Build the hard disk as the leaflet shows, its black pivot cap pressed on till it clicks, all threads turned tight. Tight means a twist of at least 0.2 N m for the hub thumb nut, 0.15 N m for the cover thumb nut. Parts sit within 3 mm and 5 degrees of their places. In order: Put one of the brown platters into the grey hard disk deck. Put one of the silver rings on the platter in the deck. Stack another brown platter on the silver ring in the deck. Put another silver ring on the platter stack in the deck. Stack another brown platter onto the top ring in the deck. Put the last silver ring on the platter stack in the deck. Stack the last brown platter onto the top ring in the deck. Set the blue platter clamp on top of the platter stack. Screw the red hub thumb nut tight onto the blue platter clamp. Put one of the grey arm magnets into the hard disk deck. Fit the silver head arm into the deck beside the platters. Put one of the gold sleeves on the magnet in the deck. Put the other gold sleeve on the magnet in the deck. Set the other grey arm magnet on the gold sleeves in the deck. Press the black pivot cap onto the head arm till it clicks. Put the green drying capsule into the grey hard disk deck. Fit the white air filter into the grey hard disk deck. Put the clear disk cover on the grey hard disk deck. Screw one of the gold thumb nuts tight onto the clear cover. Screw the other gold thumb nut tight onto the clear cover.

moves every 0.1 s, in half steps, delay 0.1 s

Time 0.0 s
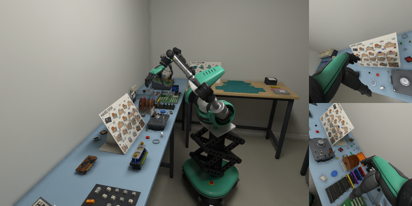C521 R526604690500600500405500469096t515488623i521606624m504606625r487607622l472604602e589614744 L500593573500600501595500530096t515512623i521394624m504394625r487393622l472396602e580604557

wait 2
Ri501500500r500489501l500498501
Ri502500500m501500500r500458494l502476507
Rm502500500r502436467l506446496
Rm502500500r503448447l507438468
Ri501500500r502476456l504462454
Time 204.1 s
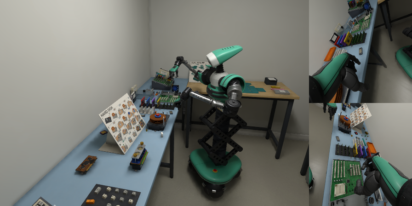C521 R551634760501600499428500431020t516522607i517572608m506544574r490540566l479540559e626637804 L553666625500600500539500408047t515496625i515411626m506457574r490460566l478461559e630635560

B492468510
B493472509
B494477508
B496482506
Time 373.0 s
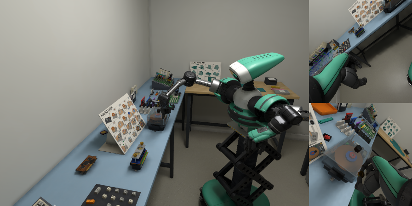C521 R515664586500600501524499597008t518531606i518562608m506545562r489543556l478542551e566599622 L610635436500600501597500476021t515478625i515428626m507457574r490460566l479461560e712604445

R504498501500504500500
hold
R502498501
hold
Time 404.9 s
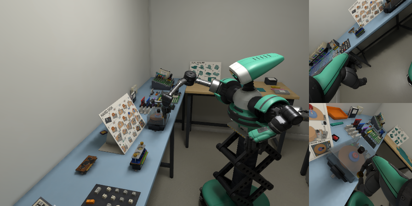C521 R516664586500600500499500600007t512531607i518561609m506545562r490542556l478541551e567599626 L610634436500600501597500476021t515478625i515428626m507457574r490460566l479461560e712605445

R500498500t501497500i500503500
Rt501497500i500503500
R498486501t502491500i499508499m500499504r500499502l500500502
R499468502t503493500m500499506r500499506l500499503
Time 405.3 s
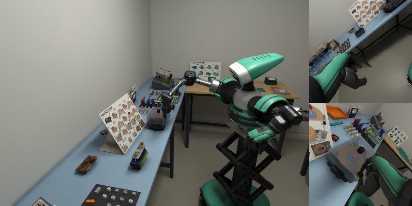C521 R516663587500600500500500600012t512528607i518565609m506545562r490541556l478541551e567599626 L610634436500600501597500476021t515478625i515428626m507457574r490460566l479461560e712605445

R508460517500492500500t503496499m500501507r500499505l501497504e518464518
R522468546500478500500t503500499m500500506l501498505e533462553
R535478575500466500500m500500506r500501504l500500503e546482592
R542482591501458498500m500499504l500500503e562500616
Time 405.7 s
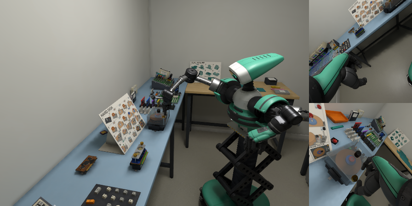C521 R517657591500600500493500600021t515522606i517571608m506544570r490540562l479539556e571594631 L610635436500600501597500476021t515478625i515428626m507457574r490460566l479461560e712605445

R545482596501454498500e573522621
R544484592500454500500m500500501r500500502e583542618
R536486577500462500500l500500501
R529490558501472498500
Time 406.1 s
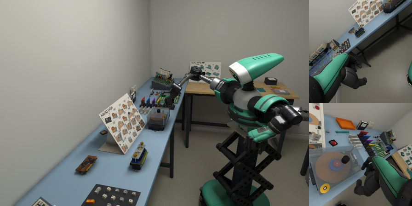C521 R526653611500600500461500592020t516522606i517571608m506543574r490541565l479539559e586598656 L610634436500600501597500476021t515478625i515428626m507457574r490460566l479461560e712605445

R519494537502482499500
R508496517
hold
R498500499
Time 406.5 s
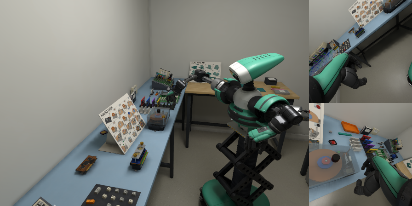C521 R531652620500600500447500585020t516522606i517571608m506544574r490541566l478539559e596605666 L610634436500600501597500476021t515478625i515428626m507457574r490460566l479461560e712605445

hold
B500496505
B501486518
B503471536
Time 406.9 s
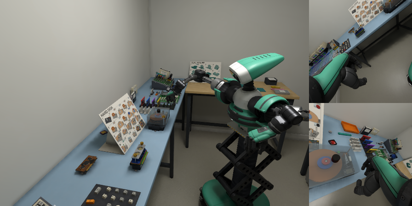C521 R530651619500600501447500585020t516522606i517571608m506544574r490541566l478539559e595605666 L611635436500600501597500476021t515478625i515428626m507457574r490460566l479461560e713605445

B505459551
R495506511498500499500 B506452559
B506453559
B506459552
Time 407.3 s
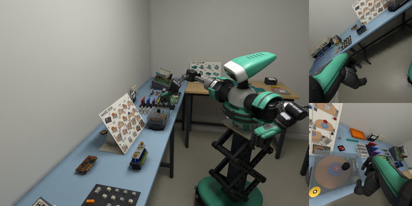C521 R517652615500600501436500577020t516522606i517571608m506544574r490541566l478539559e574605670 L621634445500600501599500489021t515478625i515428626m507457574r490460566l479461560e721605468

B504470538
B502485520
B499492511
B497487519
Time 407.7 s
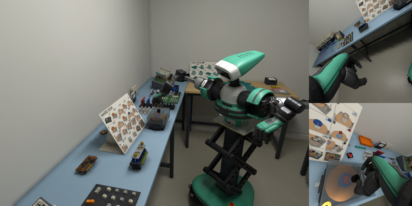C521 R504652611501600500428500569020t516522606i517571608m506544574r490541566l478539559e556605671 L628634454500600500600500501021t515478625i515428626m507457574r490460566l479461560e725605488

B495474535
B495463548
B494456556
B494455558
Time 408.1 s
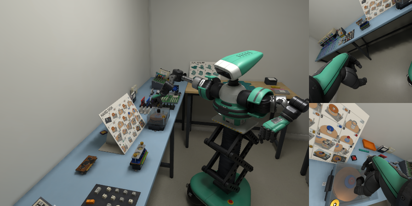C521 R500651605500600501422499562020t516522606i517571608m506544574r490541566l478539559e544604671 L638635460500600501599500510021t515478625i515428626m507457574r490460566l479461560e730605504

B494460553
B495469542
B497480528
B499491513
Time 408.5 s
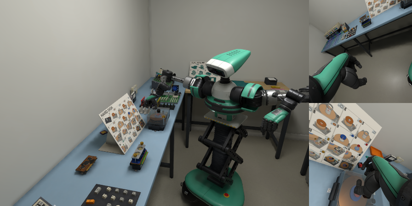C521 R490652599500600500413500549020t516522606i517571608m506544574r490541566l478539559e525605670 L648634477500600500597500526021t515478625i515428626m507457574r490460566l479461560e734605534

B497493511
B492485521
B488474536
B485465546
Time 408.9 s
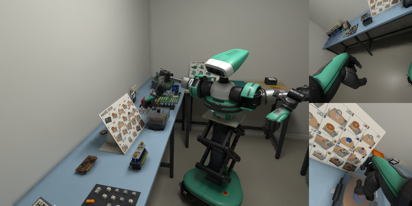C521 R489652594500600501411499545020t516522606i517571608m506544574r490541566l478539559e519605669 L653635481500600501595500531021t515478625i515428626m507457574r490460566l479461560e735605543

B484461552
B484460553
B485464549
B488471540
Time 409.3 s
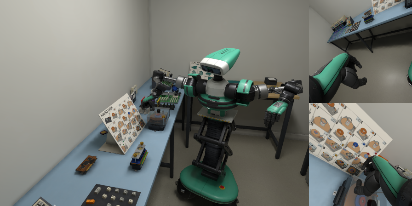C521 R484652590500600500405500531020t516522606i517571608m506544574r490541566l478539559e504605667 L664634503500600500590500544021t515478625i515428626m507457574r490460566l479461560e736605574

B492481527
B496492512
hold
hold
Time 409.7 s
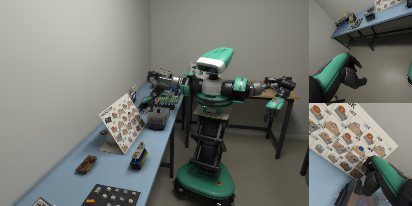C521 R482652586500600500403500523020t516522606i517571608m506544574r490541566l478539559e495605664 L669634515500600500585500552021t515478625i515428626m507457574r490460566l479461560e735605592

hold
hold
hold
R479484507
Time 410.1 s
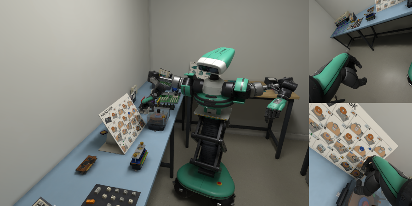C521 R483652585500600501403500523020t516522606i517571608m506544574r490541566l478539559e496605664 L670635513500600501586500552021t515478625i515428626m507457574r490460566l479461560e735605592

R464468517
R465460555
R474464590
R484478583
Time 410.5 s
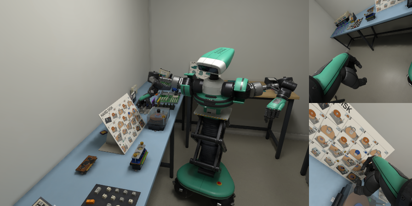C521 R477646591500600500403500523020t516522606i517571608m506544574r490541566l478539559e497608670 L669635513500600501586500552021t515478625i515428626m507457574r490460566l479461560e735605592

R493492554
R499496533
R500498527
R497496530e513510527 Le500502500
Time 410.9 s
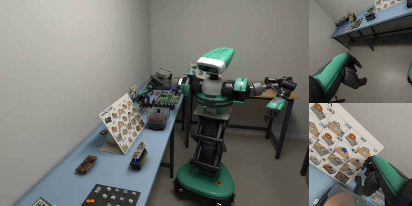C521 R475643604500600500403500523020t516522606i517571608m506544574r490541566l478539559e500618681 L669634514500600500586500552021t515478625i515428626m507457574r490460566l479461560e735605592

R496494534e513504529
R498496537e515506527
R498496543e519512535
R493496575e541524560
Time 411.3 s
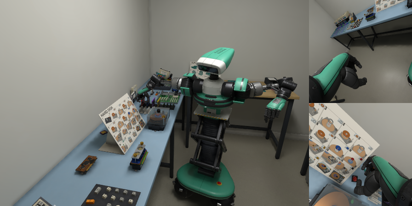C521 R475643611500600500403500523020t516522606i517571608m506544574r490541566l478539559e503621687 L669634514500600500586500552021t515478625i515428626m507457574r490460566l479461560e735605592

R489500609e569532586
R482506626e592518599 Le500498500
R474514626e606496595
R460524617502500501500e599488575
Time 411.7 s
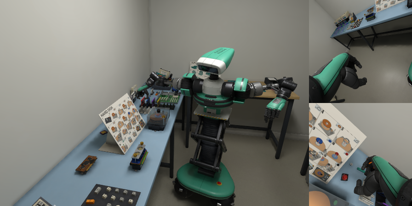C521 R473643632500600500403500523020t516522606i517571608m506544574r490541566l478539559e517626703 L669634513500600500586500552021t515478625i515428626m507457574r490460566l479461560e735605592

R445534603
R425548580500498500500
R407558554500492500500
R396564522500472500500e486508492
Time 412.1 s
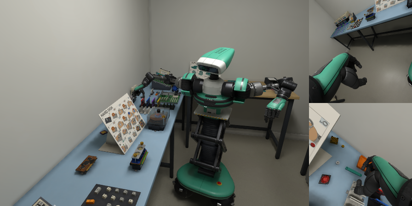C521 R461650654500600500402500522020t516522606i517571608m506544574r490541566l478539559e534625715 L669634513500600500586500552021t515478625i515428626m507457574r490460566l479461560e735605592

R392566494499452502500
R394566469499442502500
R397562453499440502500
R400560442499440502500
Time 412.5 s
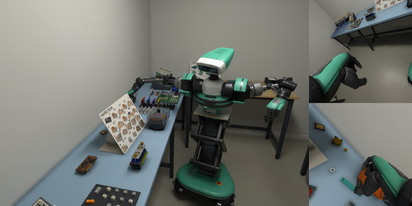C521 R439664655501600500400501492020t516522606i517571608m506544574r490541566l478539559e528625712 L669634514500600500586500552021t515478625i515428626m507457574r490460566l479461560e735605592

R405560433498440501500
R408556423498440501500
R415550419499442502500
R429538428499452502500
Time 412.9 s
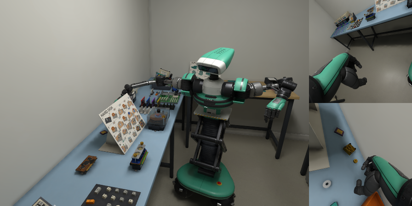C521 R418677642502600500413501450020t516522606i517571608m506544574r490541566l478539559e511623698 L669634514500600500586500552021t515478625i515428626m507457574r490460566l479461560e735605592

R448526443499464502500
R472514467499480502500
R492508485
hold
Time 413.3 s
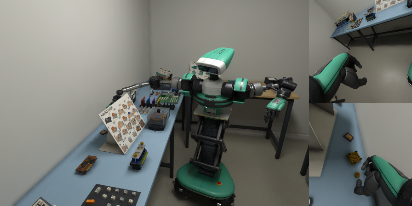C521 R407683631501600500430501429020t516522606i517571608m506544574r490541566l478539559e499620679 L669634513500600500586500552021t515478625i515428626m507457574r490460566l479461560e735605592

hold
hold
hold
R501500498
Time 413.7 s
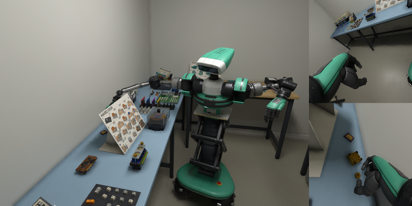C521 R407683631501600500430501429020t516522606i517571608m506544574r490541566l478539559e499620679 L669634514500600500586500552021t515478625i515428626m507457574r490460566l479461560e735605592

hold
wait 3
R501500498
R501498498
hold
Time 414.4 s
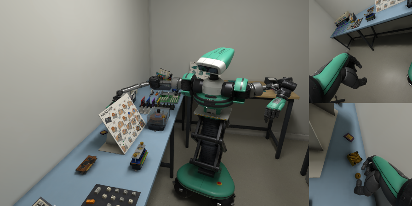C521 R407684631501600500430501429020t516522606i517571608m506544574r490541566l478539559e499620679 L669634513500600500586500552021t515478625i515428626m507457574r490460566l479461560e735605592

hold
R500504500
R494522500
R485538502499500502500
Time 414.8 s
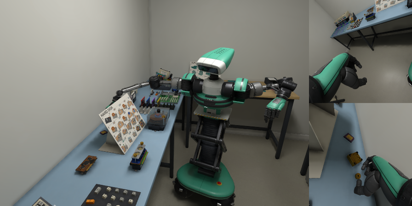C521 R407684630501600500430501429020t516522606i517571608m506544574r490541566l478539559e499620679 L669634513500600500586500552021t515478625i515428626m507457574r490460566l479461560e735605592

R487538502
R496530501
R500516500
hold
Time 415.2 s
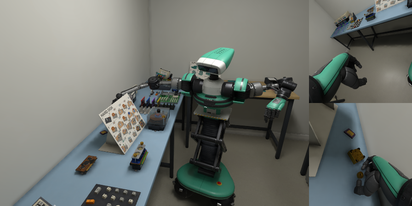C521 R405691630500600500430500429020t516522606i517571608m506544574r490541566l478539559e497621674 L669634513500600500586500552021t515478625i515428626m507457574r490460566l479461560e735605592

hold
hold
Rt501503500i500497500
Rt501505500i500495500
hold
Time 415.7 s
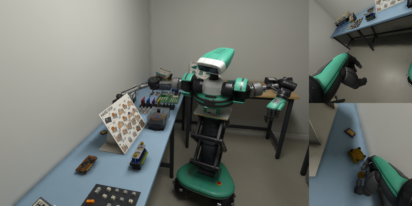C521 R405692630500600500430500429018t517524606i517570607m506544574r490541566l478539559e497621674 L669634513500600500586500552021t515478625i515428626m507457574r490460566l479461560e735605592

Ri501495500
Rt500502500i500495500
hold
Rt500502500i500496500
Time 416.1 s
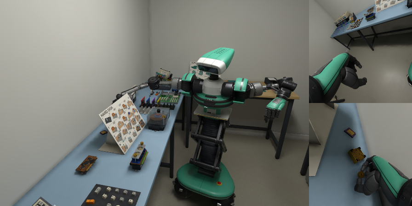C521 R405692631500600500430500429011t517528606i518564607m506544574r490541566l478539559e497621674 L669634513500600500586500552021t515478625i515428626m507457574r490460566l479461560e735605592

Rt500503500i500496500
Ri500500501
Rt500500499i500499499
Rt501502498i501497498m500500497r500500497l501500498
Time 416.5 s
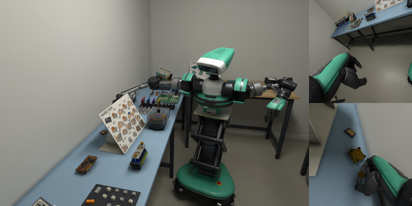C521 R405692631500600500430500429009t517529607i518563608m506544574r490541566l478539559e497621674 L669634513500600500586500552021t515478625i515428626m507457574r490460566l479461560e735605592

Rt501503498i501496498
Rt501504499i501495499m500500497l501501497
Rm500500497r500500497
Rm500500497l501500498
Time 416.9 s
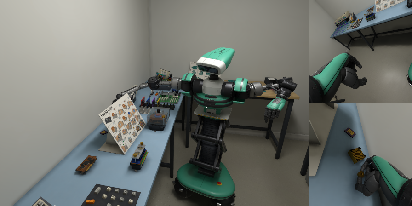C521 R405692631500600500430500429008t518530606i518562607m506544571r491541563l479540557e497621674 L669634513500600500586500552021t515478625i515428626m507457574r490460566l479461560e735605592

Rm500500497r500500497l500500498
Rm500500497r499500497l500500498
R500498500
R500488500m500500497r500501497l500501498
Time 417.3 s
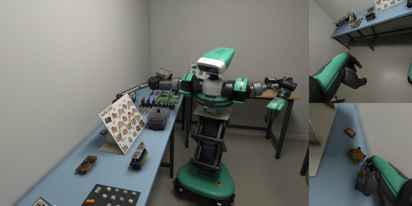C521 R405692631500600500430500429008t518530606i518562608m506544567r490540560l479540554e497621674 L669634513500600500586500552021t515478625i515428626m507457574r490460566l479461560e735605592

R504476501500498500500
R523466507500492500500i501495497m500500497r500501498l500501498
R546462515500482500500
R573458529498470499500
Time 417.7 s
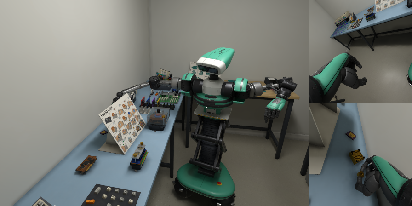C521 R408687631500600500433500426008t518530606i518562608m506544564r490541557l479541552e498621678 L669634513500600501586500552021t515478625i515428626m507457574r490460566l479461560e735605592

R596456536498462499500t499503498m500501499r500501499l500501499e559526592
R605452539500458500500e562532587
R606446535501456498500e559526569
R601438531501456498500e550520552
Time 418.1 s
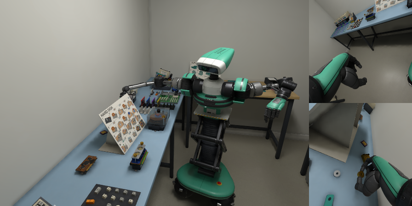C521 R428677639499600500456499410008t518531606i518562608m506545563r490542556l478542551e510625697 L669634514500600500586500552021t515478625i515428626m507457574r490460566l479461560e735605592

R597432524501456498500e544510542
R594424513499456496500e533508528
R591418501501456496500
R586416483501456496500
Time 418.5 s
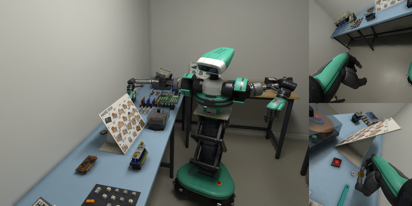C521 R448662643499600500486499401008t517531606i518562608m506545563r490542556l478542551e520628706 L669634514500600500586500552021t515478625i515428626m507457574r490460566l479461560e735605592

R581420463501456496500
R577428441499456496500
R574438426499456498500
R566452409501454498500
